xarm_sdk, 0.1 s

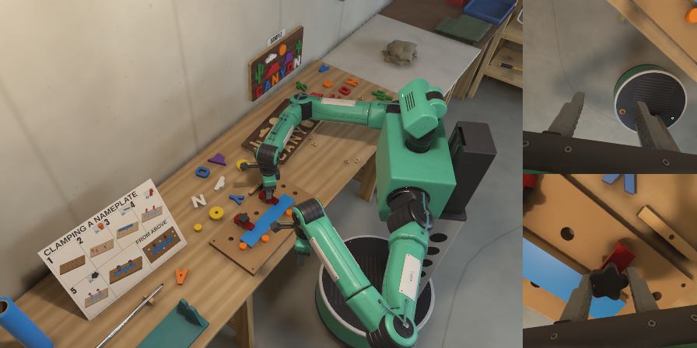R 555 25 84, 0 1 -100, 29 -96 -2, 43. L 401 368 218, 1 2 -100, -4 -100 -2, 62. Base. Camera 428 1086 1397, 9 -66 -75, -99 -14 0
right.set_servo_cartesian([555.3, 24.6, 84.3, -179.1, 0.0, 17.0])
right.set_gripper_position(329)
left.set_servo_cartesian([401.3, 368.0, 218.2, -179.0, -0.4, -2.3])
left.set_gripper_position(481)
base.move(0.0, 0.0, 0.0)

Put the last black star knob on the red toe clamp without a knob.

right.set_servo_cartesian([553.9, 22.2, 81.4, -179.3, 1.0, -12.0])
right.set_gripper_position(256)
left.set_servo_cartesian([401.4, 368.1, 218.0, -179.0, -0.4, -2.3])
base.move(-0.1, -0.1, 0.0)
